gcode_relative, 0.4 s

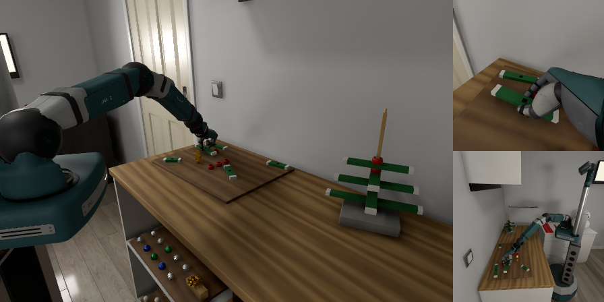R 451 686 863, -20 43 -88, 90 44 0, 11, tips 15 28 124, 15 65 125, 7 43 68. Base. Camera 367 -598 1322, 13 93 -35, 99 -15 -4

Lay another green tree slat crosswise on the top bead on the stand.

G91 G1 X37.9 Y-55.8 Z16.0 A0.1 B-0.2 C-4.8 S0.0
M100 (middle) 0.1 0.1 -2.3
